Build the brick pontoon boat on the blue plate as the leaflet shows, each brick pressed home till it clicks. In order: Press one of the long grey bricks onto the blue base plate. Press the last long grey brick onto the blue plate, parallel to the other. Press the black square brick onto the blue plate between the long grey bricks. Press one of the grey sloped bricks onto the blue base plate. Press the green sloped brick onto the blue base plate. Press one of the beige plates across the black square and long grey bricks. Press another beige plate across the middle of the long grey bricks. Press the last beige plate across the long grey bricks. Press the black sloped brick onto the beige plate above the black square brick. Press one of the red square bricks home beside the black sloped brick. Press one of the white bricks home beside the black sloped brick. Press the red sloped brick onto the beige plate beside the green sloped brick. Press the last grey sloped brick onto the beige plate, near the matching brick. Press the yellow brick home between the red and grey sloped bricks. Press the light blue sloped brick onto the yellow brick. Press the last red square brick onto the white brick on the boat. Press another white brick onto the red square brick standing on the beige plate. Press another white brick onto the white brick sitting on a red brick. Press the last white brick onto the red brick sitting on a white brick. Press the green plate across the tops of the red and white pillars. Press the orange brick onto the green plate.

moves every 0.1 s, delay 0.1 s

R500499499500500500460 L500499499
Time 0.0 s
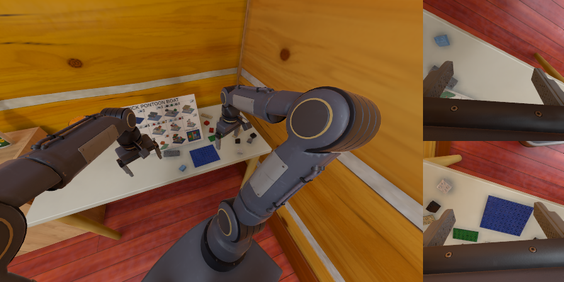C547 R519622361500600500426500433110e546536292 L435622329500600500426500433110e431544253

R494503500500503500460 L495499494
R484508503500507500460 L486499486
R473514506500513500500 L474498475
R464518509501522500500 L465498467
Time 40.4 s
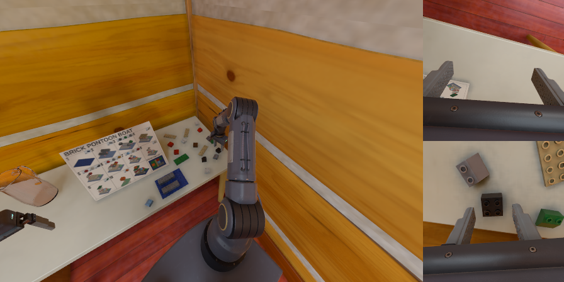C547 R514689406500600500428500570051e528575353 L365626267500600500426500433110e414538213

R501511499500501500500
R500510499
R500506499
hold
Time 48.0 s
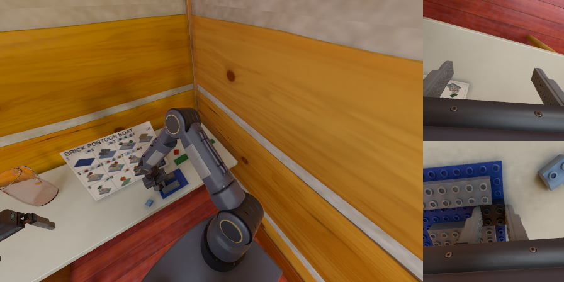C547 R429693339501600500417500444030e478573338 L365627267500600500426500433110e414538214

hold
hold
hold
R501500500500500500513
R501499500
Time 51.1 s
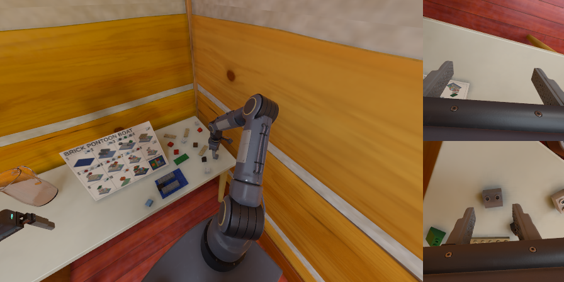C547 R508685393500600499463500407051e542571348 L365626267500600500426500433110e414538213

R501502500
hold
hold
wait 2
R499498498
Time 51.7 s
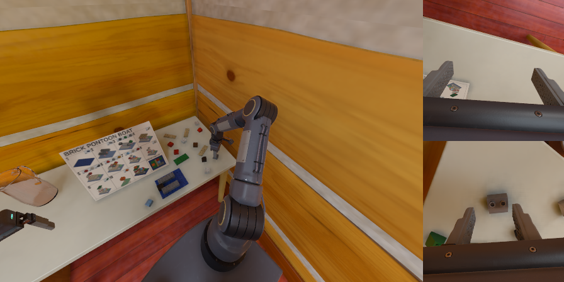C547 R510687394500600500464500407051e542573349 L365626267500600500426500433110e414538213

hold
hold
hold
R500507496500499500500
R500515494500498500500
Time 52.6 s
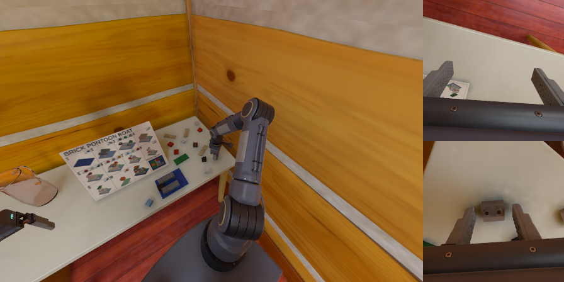C547 R509694392500600500466500406051e541576352 L365626267500600500426500433110e414538213

R500499499
R500499499500500500460
R500499499500500500460
R500499499500500500460
R500499499500500500460
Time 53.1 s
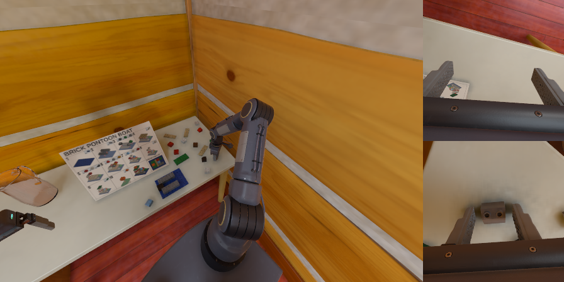C547 R509694392500600500466500406047e541576352 L365626267500600500426500433110e414538213

R500499499501500500467
hold
R500499499500500500500
hold
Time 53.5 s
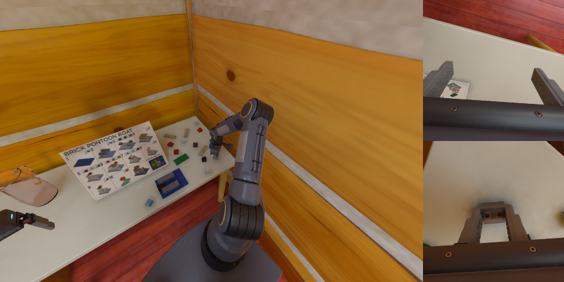C547 R509694392500600500466500406030e541576352 L365626267500600500426500433110e414538213

hold
hold
R498489497500501500500
R494480494500504500500
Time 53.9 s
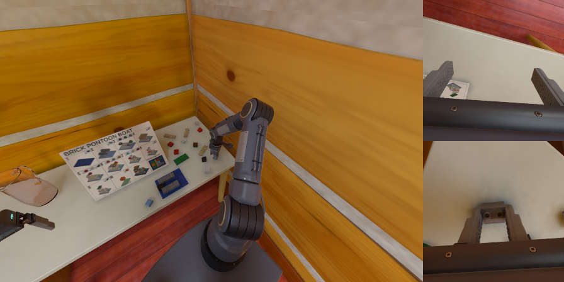C547 R509693392500600500465500406030e541575351 L365626267500600500426500433110e414538213

R486477487500511500500
R478482480500519500500
R472486475500528500500
R471490474500533500500
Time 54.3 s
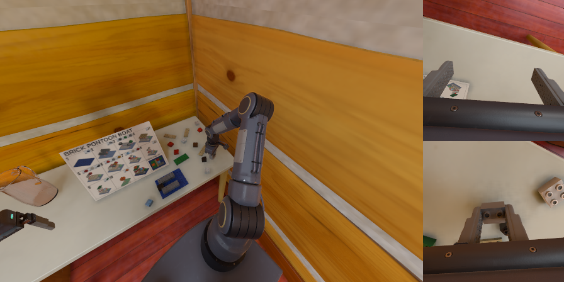C547 R500685385500600500441500419030e535566347 L365626267500600500426500433110e414538213

R471493474500536500500e476487494
R471495473500538500500e475489494
R470495473500538500500
R470495474500538500500
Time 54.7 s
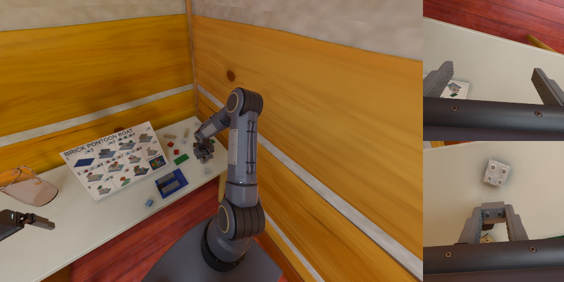C547 R487683373501600500407501463030e523561344 L365626267500600500426500433110e414538213

R470495474500538501500
R471496473499538501500
R471496473499538500500
R471496474500537500500
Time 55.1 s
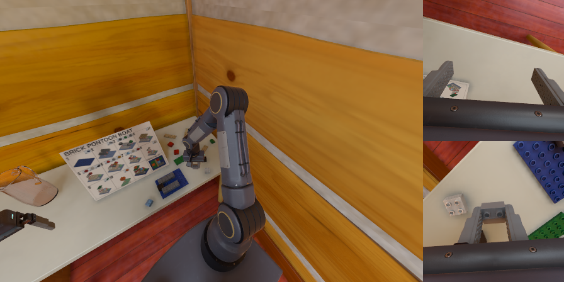C547 R474681362500600499402500518030e510557339 L365626267500600500426500433110e414538213

R470497473500538500500
R471499473500538500500
R472503475500535500500
R474507477500531501500e469503487
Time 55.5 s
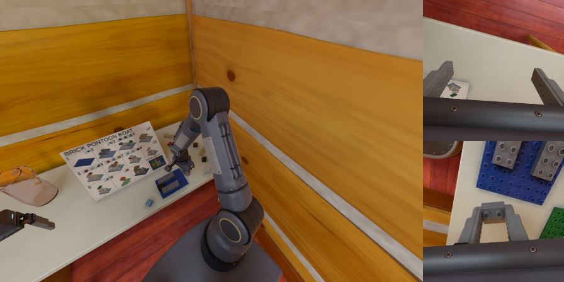C547 R463681353500600499422501563030e499555333 L365626267500600500426500433110e414538213

R482511484500522501500e476506493
R490512491500514500500e483508498
R497508497500507500500
hold
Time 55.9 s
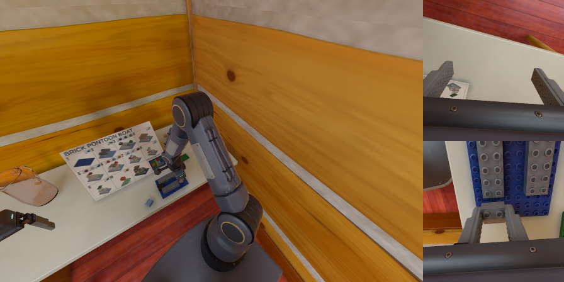C547 R456685347500600499444501583030e488557330 L365626267500600500426500433110e415538213

R501500499
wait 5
R501499500
hold
hold
hold
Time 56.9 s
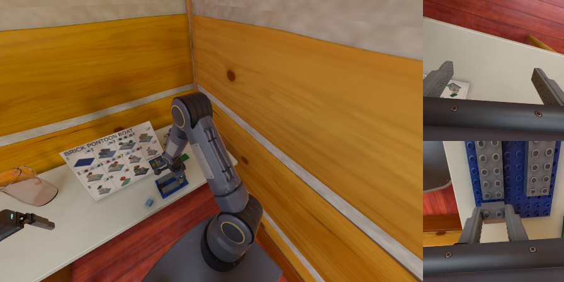C547 R456686347500600499444500583030e487557330 L365626267500600500426500433110e415538213

R501502501
R500505501501500500500
R500506500
R500506499
R500507499
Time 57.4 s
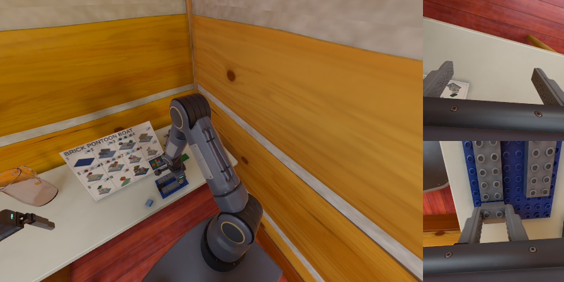C547 R456688347500600500444500583030e486558330 L365626267500600500426500433110e415538213

R500507500
R501506500
R501505499
R501504499
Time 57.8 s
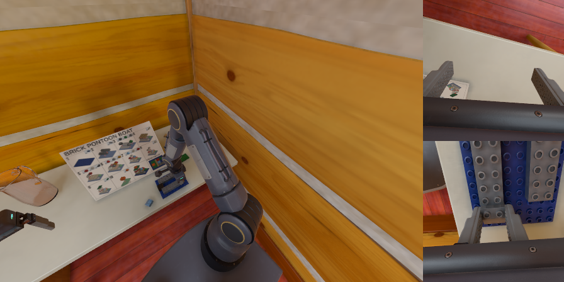C547 R455691347500600500444500583030e484561331 L365626267500600500426500433110e415538213

R501504500
R501505500
R501508500
R501510500
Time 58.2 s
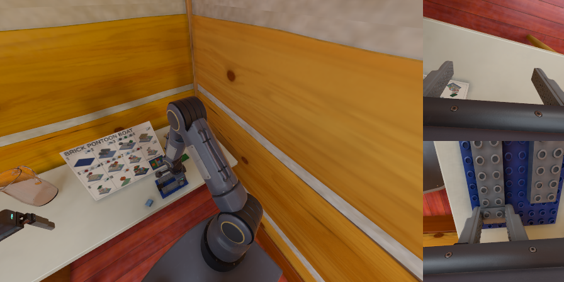C547 R455692347500600500444500583030e483562332 L365626267500600500426500433110e414538213

R501510500
hold
hold
R501505500
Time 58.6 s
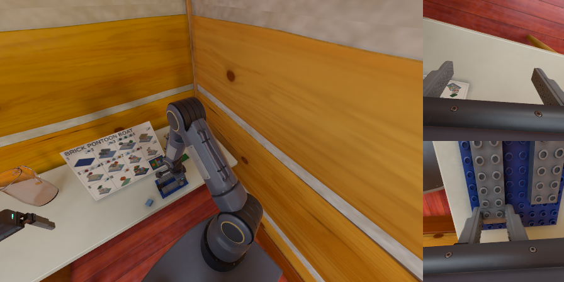C547 R455693348500600500444500583030e482562333 L365626267500600500426500433110e414538214

R501501500
hold
hold
R501500499
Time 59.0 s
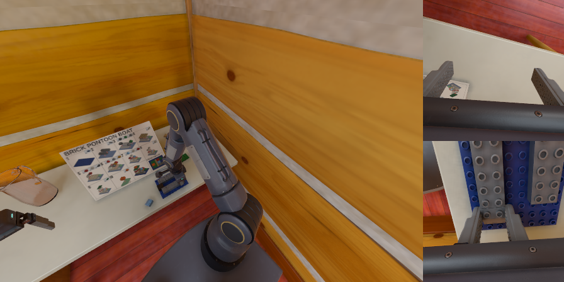C547 R455692347500600500444500583030e483562332 L365626267500600500426500433110e414538213

hold
R501500499500500500513
hold
R501499500
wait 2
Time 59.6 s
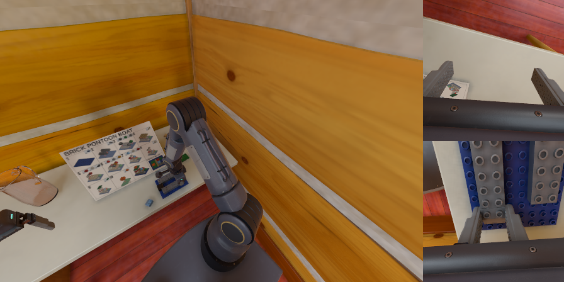C547 R455693347500600500444500583039e483562332 L365626267500600500426500433110e415538213

hold
hold
hold
R501489499500500500508
R502478501
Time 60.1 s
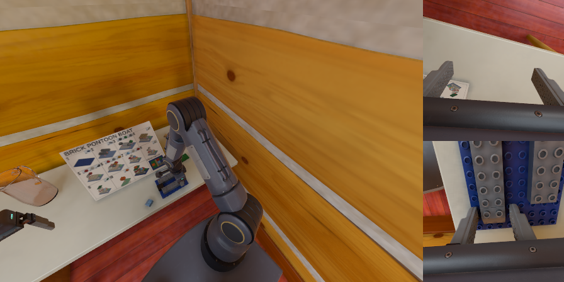C547 R456692347500600500444500583043e483562332 L365626267500600500426500433110e415538213

R507475511
R513478522
R521484536
R527490546
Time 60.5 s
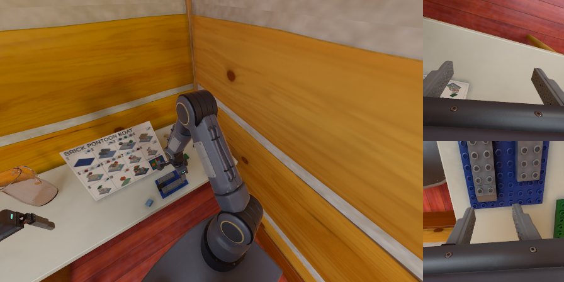C547 R461682357500600500444500583051e494556332 L365626267500600500426500433110e415538213

R530495550e529508522
R531497552500501500500e527511523
R531499552e523514521
R531500551
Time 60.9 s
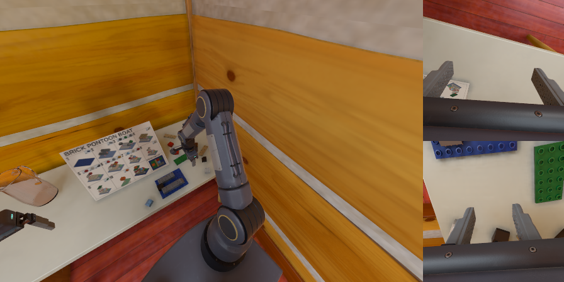C547 R472680376500600500445500584051e503559339 L365626267500600500426500433110e414538213

R531499552
R530498551501501500500
R531499552
R529500549500501500500
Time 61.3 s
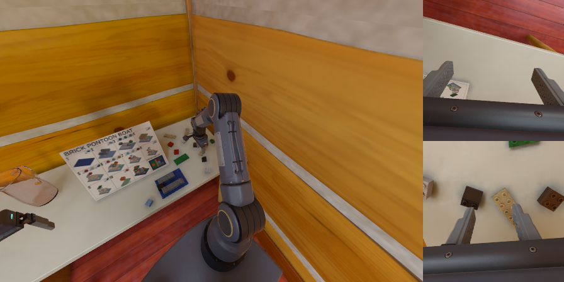C547 R486680398500600500446500584051e511566347 L365626267500600500426500433110e414538213

R529501550
R527502547
R525506542
R520510534
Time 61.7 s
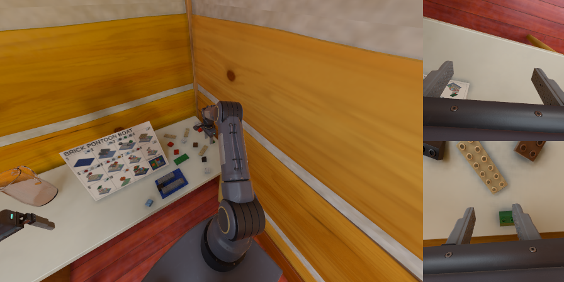C547 R499682421500600499446501584051e517582357 L365626267500600500426500433110e414538213

R514513523
R507513511501501500500
R502507504
hold
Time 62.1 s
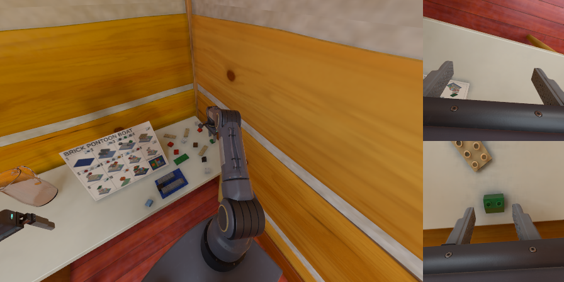C547 R503687428500600499447500585051e518591360 L365626267500600500426500433110e414538213

R500499499
hold
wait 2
R500498498
R499498498
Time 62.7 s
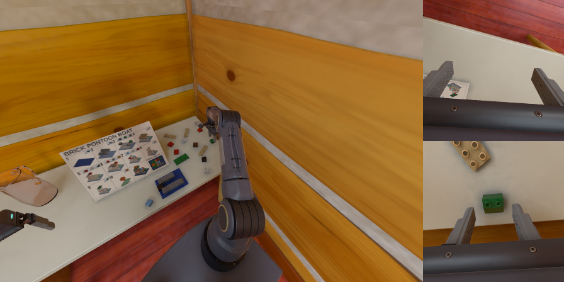C547 R503687428500600500447500585051e517592360 L365626267500600500426500433110e414538213

hold
hold
hold
R500507499
R500515499
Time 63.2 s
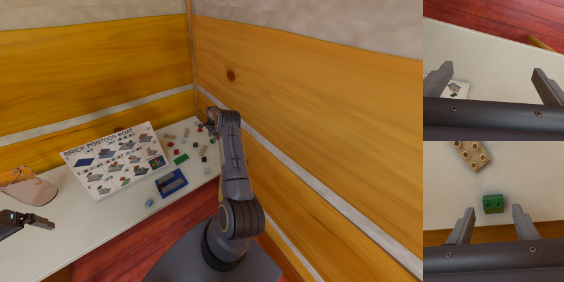C547 R503687428500600500447500585051e517592361 L365626267500600500426500433110e414538213

R500517499500499500500
R500513499
R500506499
R500501499
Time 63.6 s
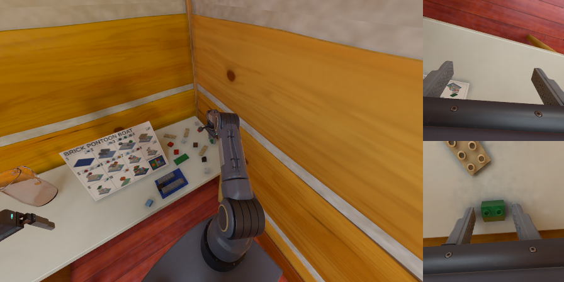C547 R503694428500600500446500584051e517596361 L365626267500600500426500433110e414538213

hold
R500499499500500500460
R500499499500500500460
R500499499500500500460
hold
R500499499500500500463
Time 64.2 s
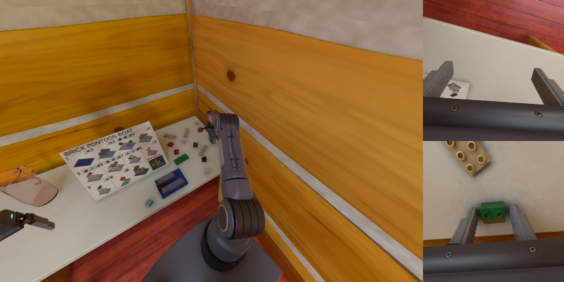C547 R503694428500600499446500584031e517596362 L365626267500600500426500433110e414538213

hold
hold
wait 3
R498489496
R495479492
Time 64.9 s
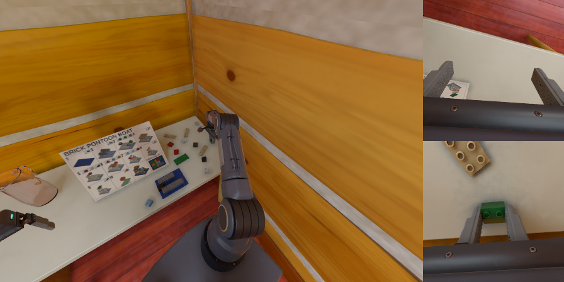C547 R503694428500600499446501584030e517595361 L365626267500600500426500433110e414538213

R485476480e498469490
R474480467e494464487
R467485459
R464490454
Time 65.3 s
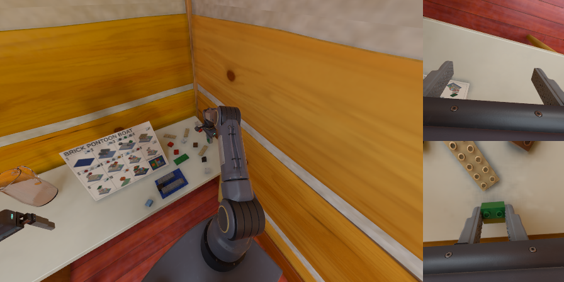C547 R494685418500600500446500584030e514580356 L365626267500600500426500433110e414538213

R462493452500499500500
R462494452
R463495453
R462495452
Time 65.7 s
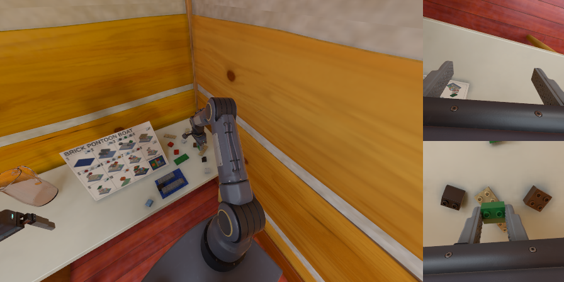C547 R480683401500600500445500584030e508571350 L365626267500600500426500433110e414538213

R463495453e481486483
R463495453499499500500
R463496453
R463498454
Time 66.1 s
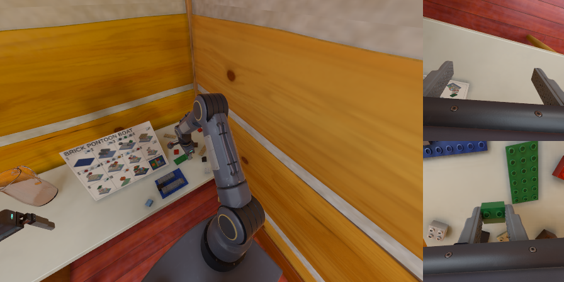C547 R463681380500600500445500584030e499564342 L365626267500600500426500433110e415538213

R468503459500499500500
R475507467
R484511479
R492512489500500501500
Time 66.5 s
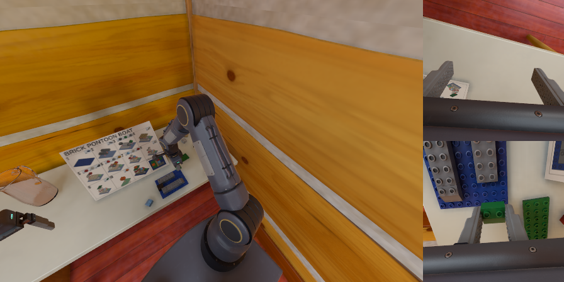C547 R449682363500600500444501583030e488561335 L365626267500600500426500433110e415538213

R497508496
R500503498
hold
hold
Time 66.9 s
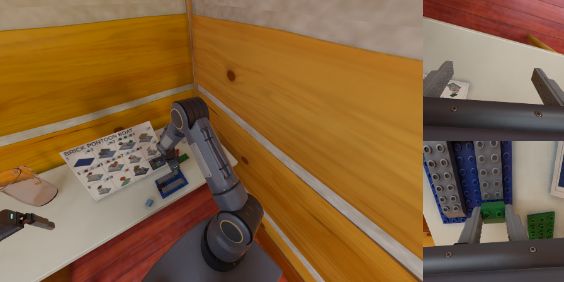C547 R446686360500600500444500583030e485563335 L365626267500600500426500433110e415538213

hold
hold
hold
R501500501
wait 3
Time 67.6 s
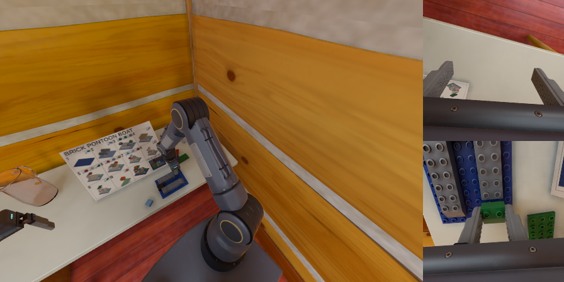C547 R447686361500600500444500583030e485564335 L365626267500600500426500433110e415538213

R501501499
R501504499
R501506500
R501506500
R501507499
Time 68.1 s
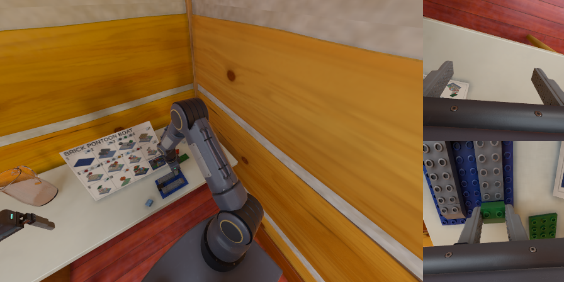C547 R447688360500600499444500583030e484565335 L365626267500600500426500433110e415538213

R500507499
R500506499
R500505500
R501504500
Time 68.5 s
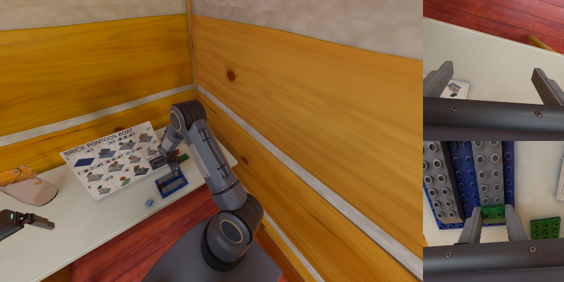C547 R447691360500600499444500583030e483567336 L365626267500600500426500433110e415538213

R501504499
R501505499
R501508499
R501510499
